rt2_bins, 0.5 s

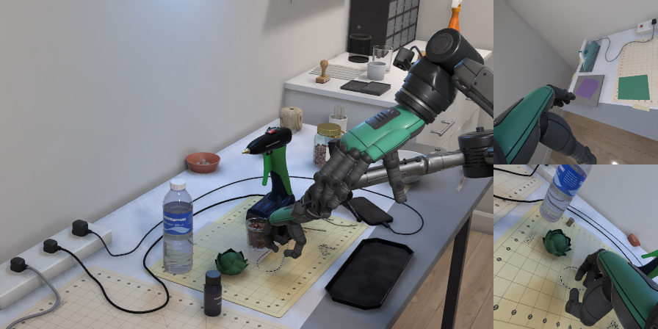R 424 -576 44, 2 -2 -100, 59 -80 3, 6, tips 18 31 106, 18 62 108, 6 44 74, -10 40 66, -21 39 59. L 492 -71 412, 0 0 -100, -100 0 0, 96, tips 15 12 123, 21 -106 124, 4 -106 125, -13 -107 122, -28 -104 102. Camera 896 776 831, -26 -89 -38, -96 26 3

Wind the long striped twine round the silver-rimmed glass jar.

0 130 125 108 129 129 126 236 128 128 128 128 128 128 128 128 128 128 128 128 128 128 128 128 128 128 128 128 128 0 128 128 128 128 128 128 128 128 128 128 128 128 128 128 128
